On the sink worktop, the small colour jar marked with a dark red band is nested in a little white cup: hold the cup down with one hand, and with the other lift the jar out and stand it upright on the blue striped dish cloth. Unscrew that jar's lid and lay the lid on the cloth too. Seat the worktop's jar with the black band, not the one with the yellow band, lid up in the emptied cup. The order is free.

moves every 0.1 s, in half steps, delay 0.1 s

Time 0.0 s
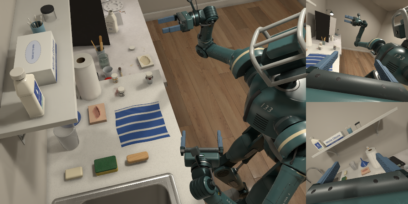C548 R497699538402506483485526595110e554764576 L529728416510506599599493491110e576778351

hold
Le509488484
Le520470465
Le527458455
Le527452455
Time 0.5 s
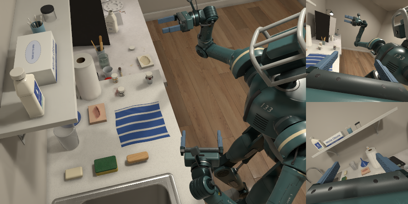C548 R497699538402506483485526595110e554764576 L529728416510506599599493491110e579773345

Le526450459
Le522450465
L502502500e522450469
Le520450473
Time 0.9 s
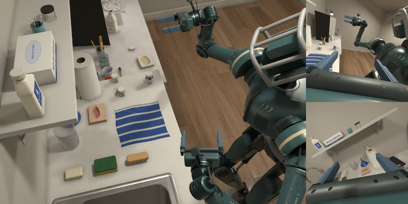C548 R497699538402506483485526595110e554765576 L529728416510506599599494491110e583765338

Le517450477
Le515450481
Le513452485
L500500498e513452487
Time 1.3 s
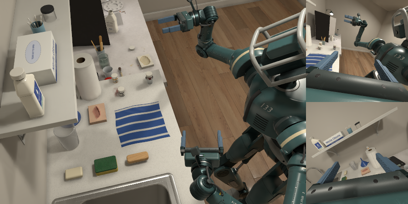C548 R497699538402506483485526595110e554764576 L529728416509506599599494491110e588752332

Le513456489
Le508456492
L500500500500502500500e506456494
Le508458494
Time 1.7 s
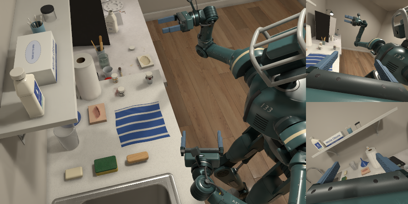C548 R497699538402506483485526595110e554764576 L529728416510506599599494490110e590742330

Re500502500 Le508462496
Le508458498
L502500500e510456499
R500508502502498496460 L500504508500498500460e506468500
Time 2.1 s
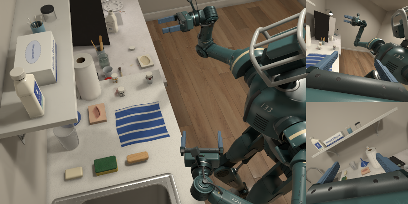C548 R497699538402506483485526595110e554764576 L529728416510506599599494490110e591736330

R495532510507494488460 L494516532498490500460e502488500
R491562518513490479460 L487530557498482500460
R486586527520486471460 L481540581498476500464
R486600531522482465500 L480548595498474502500
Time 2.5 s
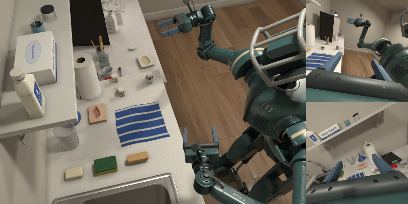C548 R495711541405522477481519596080e556770575 L527734427498507600600494502081e590733331

R486610535524482459500 L478552603496470502500
R488612535526482459500e539514514 L478554605496468502500
R488614537526480459500e553500527 L478554607498468502500
R490612539526480459500e554486533 L476554607498468502500
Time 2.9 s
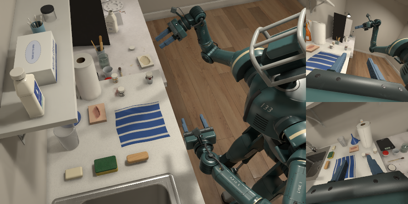C548 R492735549420553471471508595058e564774578 L522745450476509597597495524063e579736336

R490614539527480457500 L476554607496466502500
R490612537526482459500e533472526 L478556607496466502500e405528577
R488604533522484465500e529468524 L478554605498468500500
R486594525518486471500 L476554605498468500500
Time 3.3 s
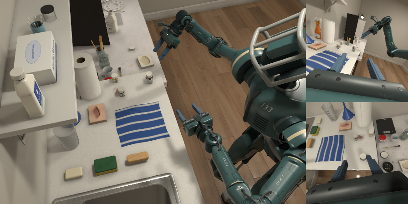C548 R490756556441576473461502592058e571771582 L518756470456511589589496544063e564739347

R481582509511492483500 L476554605498466502500
R476568497506496492500 L478554603496468502500
R478552493 L480550597498470500500
R484536493 L481544587498472500500
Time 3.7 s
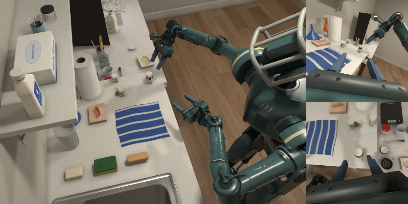C548 R486773557452585476455500589058e573768584 L513768492437513576577498564063e548751372

R492520496 L485540577498476502500
L486532565498480502500
R500500498 L489526551500484500500
L494518536500488500500
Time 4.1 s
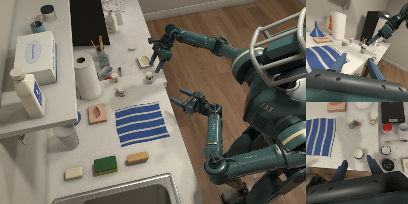C548 R484777557452584476455500590058e573770583 L510776509424514563564500577063e544762400

L497510520
R500498500
hold
hold
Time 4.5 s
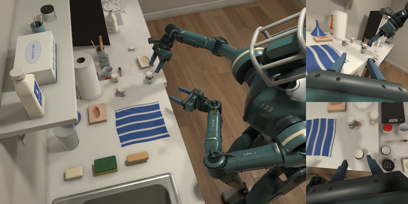C548 R484777557452584476455500590058e573770583 L509778512422514561562500579063e544763404

R488518497
R476534495
R472540492
R474536492
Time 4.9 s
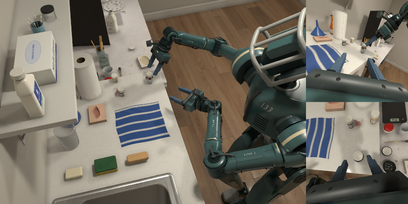C548 R480782556452585476455500590058e572771582 L509778512422514561562500579063e544763403

R480528495
R484520497
R492512500
hold
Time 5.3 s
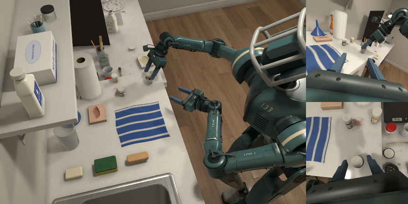C548 R477787555452585476455500590058e571771582 L509778511422514561562500579063e544763403

R500500500
hold
R500500500500500500460
R500500500500500500460
R500500500500500500460
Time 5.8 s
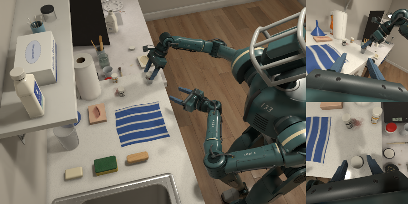C548 R477787555452584476455500590050e571772581 L509778511422514561562500579063e544763403

R500500500500500500460
R500500500500500500464
hold
R502498496
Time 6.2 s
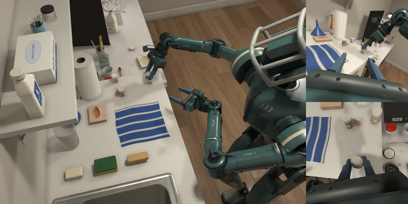C548 R477787555452584476455500590033e571772581 L509778511422514561562500579063e544763403

R507494486500496500500
R516492471500490500500
R527494449500484500500e502510496
R536498434498478500500e502516494 L498504502
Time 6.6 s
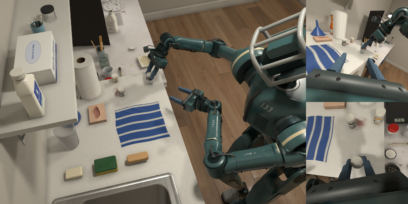C548 R478786552453584475452500588032e571771582 L509778512422514561562500579063e544763403

R541500422498474500500e502514494 L485516509
R543500420500474500500e498508494 L471530518
R541500424500476500500 L467536522
R536500432498476500500 L469532522
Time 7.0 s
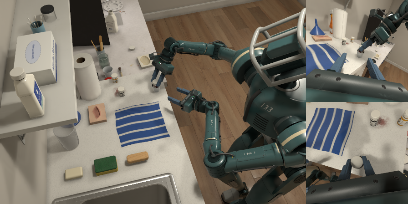C548 R487786536458584467438499578032e571774580 L506781514422514561562500579063e545764405

R529498446498480498500 L467520524
R525500455500484498500 L466512526
R516506469500490500500 L469506524
R509508482 L473504522
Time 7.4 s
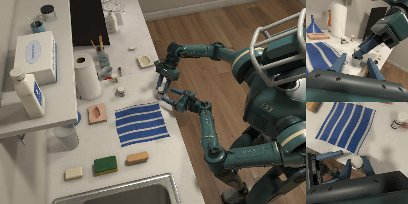C548 R494786522464585461426500567032e570775579 L498786520422514561562500579063e546766413

R504506492498498500500 L477504519
R502502498 L483504513
L492500506
hold
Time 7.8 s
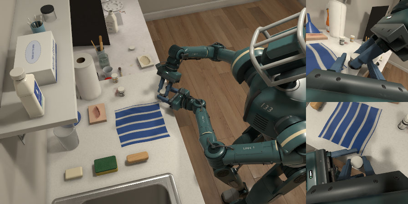C548 R494787521464584460425500566032e570776579 L493787523422514561562500579063e546766416

L500500500
hold
L500500500498500500472
L502500496
L506500494500500500500
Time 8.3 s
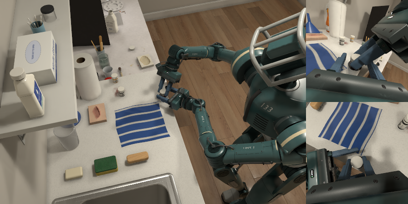C548 R494787521464584459425500566032e570776579 L493787523422514561562500579061e546766416

L504500494
hold
L500504500
L500508500
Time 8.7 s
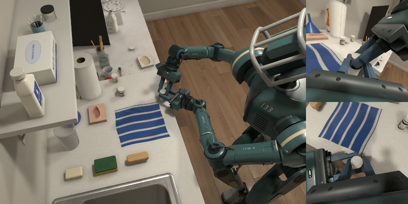C548 R494787521464584460425500566032e570776579 L494787522422514561562500579035e546766415

L500510500
L500508500
L500508500
hold
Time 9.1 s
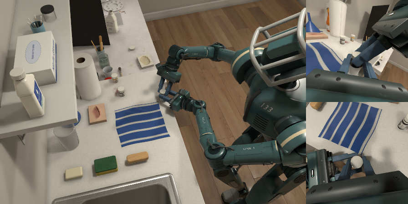C548 R494787521464584460425500566032e570776579 L494788522422514561562500579035e547767415

L500508500
hold
hold
R500496500 L500514500
R500492500 L500520500
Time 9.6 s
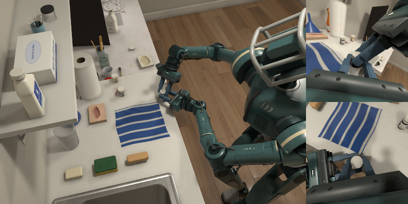C548 R494787521464584460425500566032e570776579 L494788522422513561562500579035e547767415

R498486500 L500526498
R498480500 L500530498
R498474500
R498468500 L500532500
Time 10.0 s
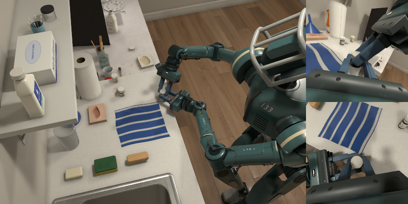C548 R494787521465585460425500566032e570775579 L494788522422510562562500579035e547769415

R498460500
R498452498 L498530498
R498450498 L498526498
R498448498 L498520498
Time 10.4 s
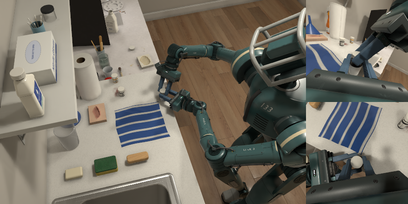C548 R495786521467586461425501566032e568774579 L494787522422509562562499579035e547769415

R498450498 L498514498
R500456496 L498510498
R502462496498500506500 L498508498
R504466496 L498504500
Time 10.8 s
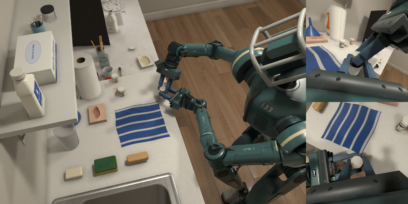C548 R495782521466585461425500566032e567772580 L494783522422510562562500578035e546766414

R504472494 L498506500
R504478494 L496510500
hold
hold
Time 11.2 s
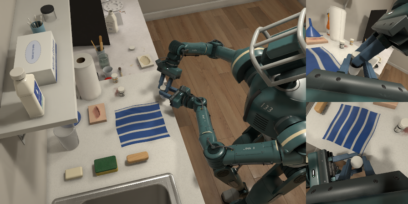C548 R495780520465585461425500567032e567771580 L494781522422512562562500578035e545764414

hold
R500500498e502512496 L496530502
R498516500 L496546502
R496520502 L496548502
R496514502 L498542500
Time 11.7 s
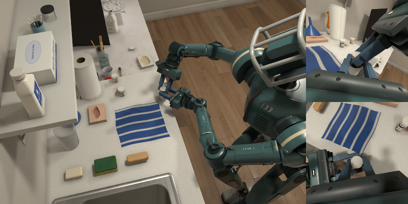C548 R495783520465585461425500567032e568774579 L494785522422512561562500579035e546766415

R498502502 L500540500e506508506
R500486504 L500540500
R500476502 L500542498
R498474500 L500550496
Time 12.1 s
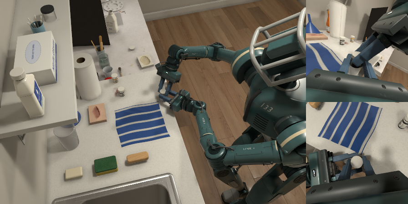C548 R495787521465585461425500566032e570775579 L494788523422511561562500579035e547768416

R498468500 L500552496
R498460500
R498452500
R498446500 L498550496
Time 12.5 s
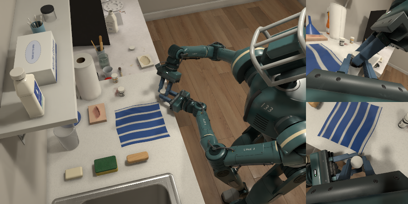C548 R495787521467586462425501567032e569774579 L494788523422507562562500579035e548770416

R496440498 L498534496
R496436498 L498516496
R498442500 L498512496
R500452500 L498512498
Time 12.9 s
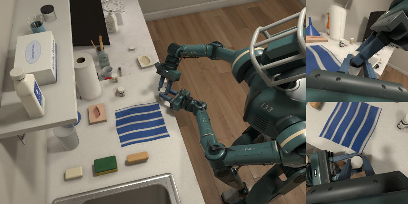C548 R495784521467586462425501566032e567773580 L494785522422508562562500579035e547768415

R500458498 L498510498
R502464496 L498508498
R504470494 L498510498
L496514498
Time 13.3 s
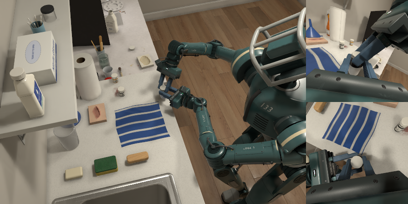C548 R495780521465585461425500567032e567771580 L494781522422510562562500579035e545764414

R504480496
hold
hold
R502482496
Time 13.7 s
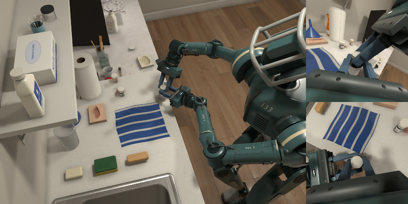C548 R495779520465585462426499567032e567771580 L494781522422511562562500578035e545763414

hold
R502484496496498502500
R502492498496494502500 L496526500
R500504500496490502500 L496534500
R498512502496488502500 L496540500
R498516502498486502500 L498542500
